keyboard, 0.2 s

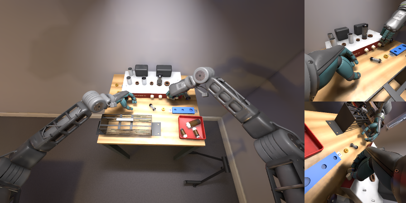R 130 598 395, 1 96 26, -98 6 -17, 14, tips 15 32 124, 24 59 125, 6 62 125, -10 40 60. L -111 599 337, 47 87 -12, -26 1 -97, 29, tips 14 -25 124, 24 -69 125, 7 -68 125, -10 -40 66. Head 1 59. Camera 649, 0 86 51, 100 0 0

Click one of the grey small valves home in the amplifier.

R> r10 s1 x14 ring 0 1 -2
